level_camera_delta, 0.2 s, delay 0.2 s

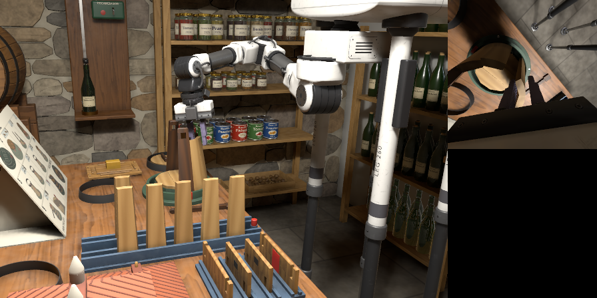R -70 333 1193, 14 99 -1, 98 -14 -17, 24. Base. Camera 502, 0 29 96, 100 -2 0

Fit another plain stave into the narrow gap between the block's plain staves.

R490418487496475502508
